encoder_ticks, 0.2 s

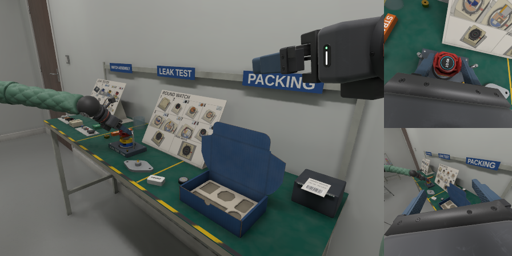R joints 29 35 34 125 -79 89 -22, 581 -452 436, 58 81 -11, 81 -56 15, 110. L joints 80 70 -91 125 -143 60 70, 757 348 97, 73 -1 -68, -1 -100 0, 65. Torso joints 597. Base. Camera 255 -556 438, 69 65 -31, 69 -73 1
2376,2450,2431,3468,1151,3064,1799,110,2957,2842,1010,3470,416,2734,2847,65,597,0,0,2048

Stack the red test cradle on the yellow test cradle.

2376,2450,2431,3468,1151,3064,1799,110,2951,2840,1009,3468,409,2731,2850,54,597,0,0,2048
